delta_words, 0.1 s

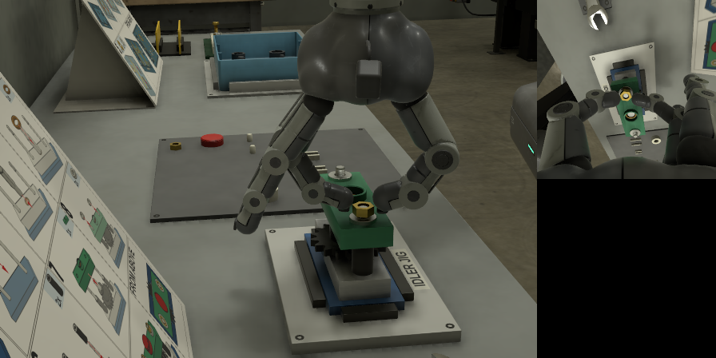R 78 263 628, 0 100 0, -99 0 14, 17, tips 0 -22 158, 30 100 174, 0 18 160, -30 100 175. Camera 1231, -1 35 94, 100 2 0

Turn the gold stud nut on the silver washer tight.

R up 1 ccw 25 open 1t500500500i500519487m500500500r500516490
